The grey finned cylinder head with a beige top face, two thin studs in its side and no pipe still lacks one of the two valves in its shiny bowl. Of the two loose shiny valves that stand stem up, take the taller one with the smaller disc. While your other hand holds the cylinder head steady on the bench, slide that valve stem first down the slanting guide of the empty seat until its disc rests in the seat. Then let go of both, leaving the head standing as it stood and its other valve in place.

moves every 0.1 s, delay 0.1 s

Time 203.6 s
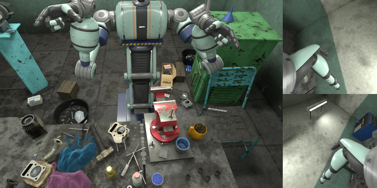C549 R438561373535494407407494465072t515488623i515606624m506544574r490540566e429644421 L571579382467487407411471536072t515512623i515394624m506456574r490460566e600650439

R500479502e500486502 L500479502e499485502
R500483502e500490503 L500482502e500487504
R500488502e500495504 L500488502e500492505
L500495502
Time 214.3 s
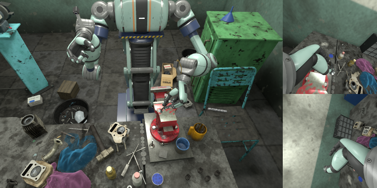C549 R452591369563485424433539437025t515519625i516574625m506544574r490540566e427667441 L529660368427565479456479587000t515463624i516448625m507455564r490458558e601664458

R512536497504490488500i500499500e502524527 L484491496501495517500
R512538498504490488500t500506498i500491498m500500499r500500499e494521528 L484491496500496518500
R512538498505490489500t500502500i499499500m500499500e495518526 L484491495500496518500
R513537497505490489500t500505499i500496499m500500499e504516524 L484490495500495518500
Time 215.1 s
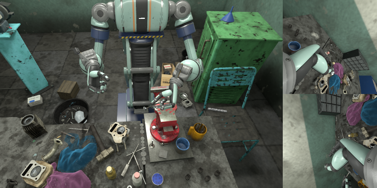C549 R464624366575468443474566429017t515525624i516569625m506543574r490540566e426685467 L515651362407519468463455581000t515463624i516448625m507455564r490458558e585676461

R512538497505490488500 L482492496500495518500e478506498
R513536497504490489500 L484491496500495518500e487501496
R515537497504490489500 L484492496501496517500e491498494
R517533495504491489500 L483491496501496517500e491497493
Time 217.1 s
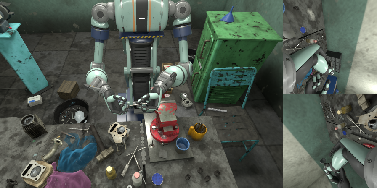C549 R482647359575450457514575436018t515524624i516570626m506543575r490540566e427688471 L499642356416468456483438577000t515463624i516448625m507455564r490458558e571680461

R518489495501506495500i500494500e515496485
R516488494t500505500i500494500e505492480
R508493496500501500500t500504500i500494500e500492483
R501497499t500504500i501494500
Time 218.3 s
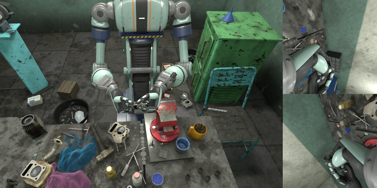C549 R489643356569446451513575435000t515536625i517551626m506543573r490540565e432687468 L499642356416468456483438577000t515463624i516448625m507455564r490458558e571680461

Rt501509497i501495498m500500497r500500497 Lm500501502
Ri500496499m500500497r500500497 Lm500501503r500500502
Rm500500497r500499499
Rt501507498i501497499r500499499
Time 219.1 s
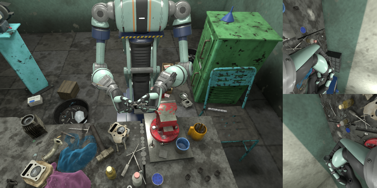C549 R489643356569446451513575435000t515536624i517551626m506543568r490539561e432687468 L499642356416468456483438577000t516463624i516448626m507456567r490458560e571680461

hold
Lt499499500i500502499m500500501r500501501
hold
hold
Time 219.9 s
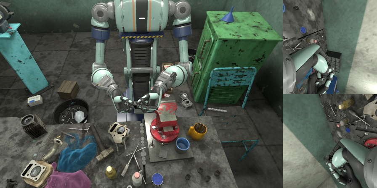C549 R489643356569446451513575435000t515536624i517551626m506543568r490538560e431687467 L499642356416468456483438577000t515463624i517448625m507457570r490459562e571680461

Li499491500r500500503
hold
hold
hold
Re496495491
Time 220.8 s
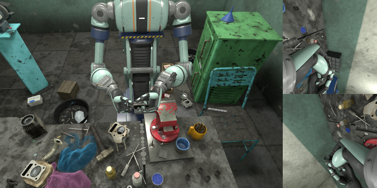C549 R489643356569446451513575435000t515536624i517551626m506543568r490538560e428686467 L499642356416468456483438577008t515470625i515437625m507456574r490460566e571680461

L522508514
L532512519500500499500
L534514520498501497500
R499501503498499504500e498496493 L523514514496504494500
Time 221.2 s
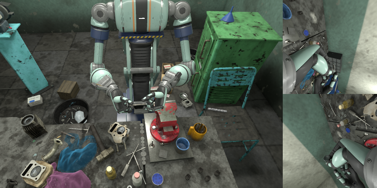C549 R489643356569446451513575435000t515536624i517551626m506543568r490538560e428686467 L507645360416469455482438577008t515470625i515437625m507456574r490460566e579682467

R495506503495498510500 L508512504493507489500
R493510503492497514500 L497510497492508486500e529473478
R492510504491497516500 L494510495492508486500
R493510505491497516500 L494509496491508486500
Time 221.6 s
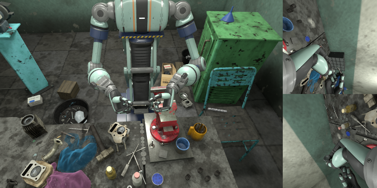C549 R488646356577452457505571430000t515536624i517551626m506543568r490538560e422684466 L512651363409478465481449584008t515470625i515437625m507456574r490460566e594676468

R494509506491497516500 L494508497491508486500
R494509506491497516500 L493508497492508485500
R494509505491496516500 L493509497492508485500
R493509504492496516500 L492509498492509486500
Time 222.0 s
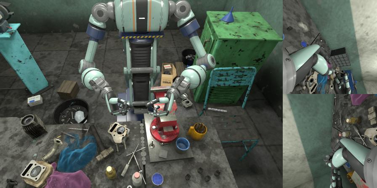C549 R485651359588468466492561421000t515536624i517551626m506543568r490538560e411680466 L510657360402495479482464592008t515470625i515437625m507456574r490460566e601666460

R493509505492497516500 L491509499492509486500
R495508506491497516500 L492508499492508486500
R495508506491497516500 L492508500492508485500
R495508506491497516500 L491508500491508485500e496465474
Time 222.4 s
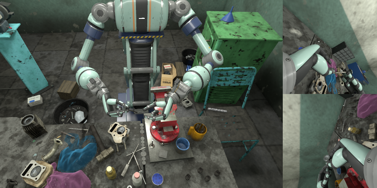C549 R483656360596488474482547413000t515536624i517551626m506543568r490538560e402675465 L506662359402515491488480597008t515470625i515437625m507456574r490460566e605654451

R495509506491496516500 L491508500491509486500e493467475
R495509505492496516500 L491507499492508486500e489474478
R495509505492497516500 L490507500492508485500
R495508506491497516500 L490507501491508485500
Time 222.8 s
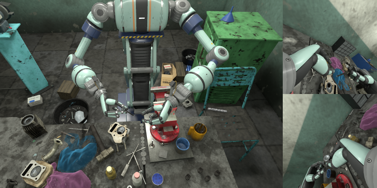C549 R480662362597509479477530407000t515536624i517551626m506543568r490538560e395670465 L504667356406535500498495600008t515470625i515437625m507456574r490460566e604641443

R495509507491497516500 L490508501491508485500
R495508506491497515500 L490508500492508485500
R496509506491497515500 L491508500492507486500
R496509506491496516500 L491508500491507486500
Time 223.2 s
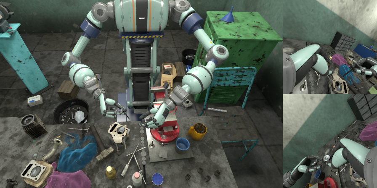C549 R478667364594529481477511403000t515536624i517551626m506543568r490538560e391666465 L501672354417556505511507599008t515470625i515437625m507456574r490460566e600637438

R496509506492496516500 L491508500491508486500
R496508506492497516500 L491508500491508485500
R496509507491497516500 L491508500491508485500
R496511506491497515500 L491508500492507486500
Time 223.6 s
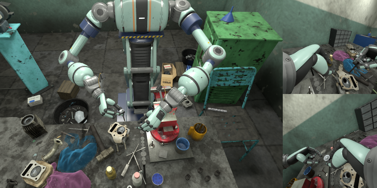C549 R476672365585549480481493402000t515536624i517551626m506543568r490538560e388663465 L498677353432573505525517595008t515470625i515437625m507456574r490460566e594634434

R495516504492497515500 L491509499492507486500e476494488
R494522500494498511500e502497492 L487512500492507487500e472497488
R493526494497499505500e506499491 L481515500493505489500
R495521493e508501490 L476518502496503493500
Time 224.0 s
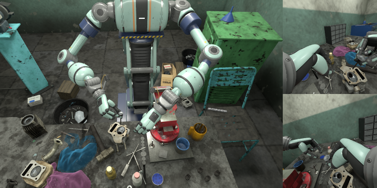C549 R473680366573564477488478403000t515536624i517551626m506543568r490538560e386663466 L494682351449586502540521589008t515470625i515437625m507456574r490460566e587631430

R498510498 L474519503
L474519504
L473518504
L479513505
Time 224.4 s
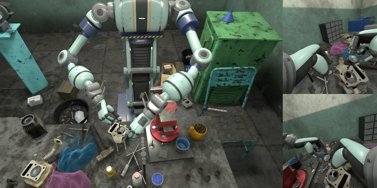C549 R471686364573564477489477403000t515536624i517551626m506543568r490538560e387663466 L484691350454589501544522587008t515470625i515437625m507456574r490460566e575635428

L490505505
hold
hold
hold
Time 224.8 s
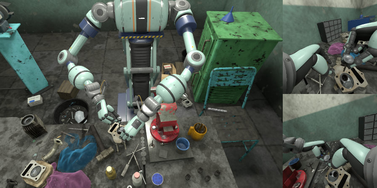C549 R471686364573564477489477403000t515536624i517551626m506543568r490538560e387663466 L478696349454589501544522587008t515470625i515437625m507456574r490460566e569638428

hold
hold
hold
hold
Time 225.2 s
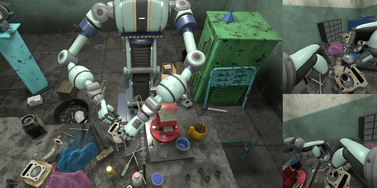C549 R471685364573564477489477403000t515536624i517551626m506543568r490538560e387663466 L478695349454589501544522587008t515470625i515437625m507456574r490460566e569638428

R501503503502500499500 L498503514
R500506503503500498500 L496508522499500500500
R499506503503500498500 L496511519
R499506503503500498500 L497511512
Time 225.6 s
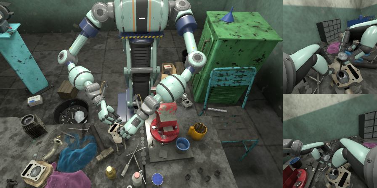C549 R471687364574564479489481403000t515536624i517551626m506543568r490538560e387663466 L477698353454589500544523587008t515470625i515437625m507456574r490460566e570639428

R500507503503500497500 L498510509
R500506503503500498500 L499506507
R500503503502500499500
hold
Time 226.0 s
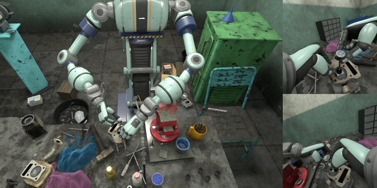C549 R471690365576562482488485402000t515536624i517551626m506543568r490538560e387663466 L476703354454589500544523587008t515470625i515437625m507456574r490460566e569643430

hold
hold
L500500507
L500502507
hold
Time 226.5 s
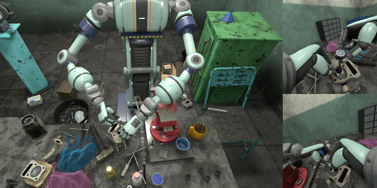C549 R471690365576562482488486402000t515536624i517551626m506543568r490538560e387663466 L477703355454589500544523587008t515470625i515437625m507456574r490460566e569643430

hold
L500500506
L500501506t499500499
hold
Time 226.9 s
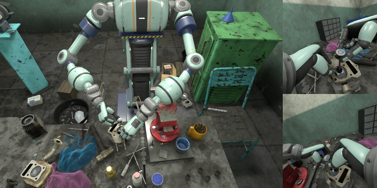C549 R471690365576562482488485402000t515536624i517551626m506543568r490538560e387663465 L477703354454589500544523587007t517469625i515437625m507456574r490460566e569643430

hold
hold
Lt497502501
hold
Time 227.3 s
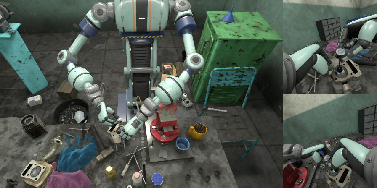C549 R471690365576562482488486402000t515536624i517551626m506543568r490538560e387663465 L477704354454589500544523587006t517468624i515437625m507456574r490460566e569643430

hold
Lt496503501
hold
Lt496504501
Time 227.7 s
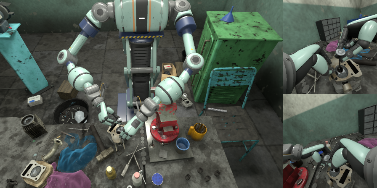C549 R471690365576562482488485402000t515536624i517551626m506543568r490538560e387663465 L476704354454589500544523587006t516468624i515437625m507456574r490460566e569643430

Lt496504500
hold
Lt496505500
hold
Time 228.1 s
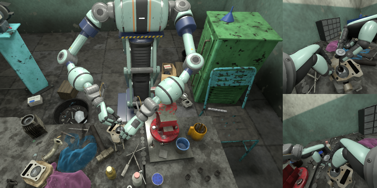C549 R471690365576562482488485402000t515536624i517551626m506543568r490538560e387663465 L476703354454589500544523587006t515469624i515437625m507456574r490460566e569643430

hold
Lt496504501
Lt497504501
hold
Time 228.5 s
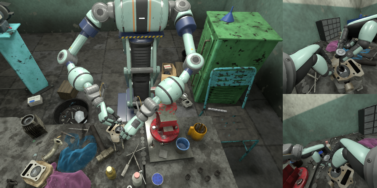C549 R471690365576562482488485402000t515536624i517551626m506543568r490538560e387663465 L477703354454589500544523587008t514470624i515437625m507456574r490460566e569643430

R500500502
Lt499503501
hold
hold
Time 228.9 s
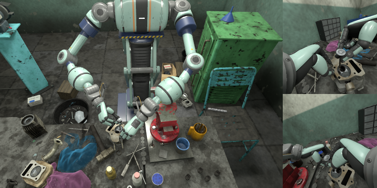C549 R471690365576562482488485402000t515536624i517551626m506543568r490538560e387663466 L477704354454589500544523587009t513471625i515437625m507456574r490460566e569643430

Lt500502500
Lt500501500
hold
hold
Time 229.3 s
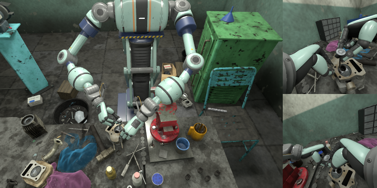C549 R471690365576562482488486402000t515536624i517551626m506543568r490538560e387663466 L477704354454589500544523587009t514471625i515437625m507456574r490460566e569643430

L499498507t500499500
R498499504 L497491507t501498500
R494499506500501500500 L495486508
R492498507500502500500 L492490509
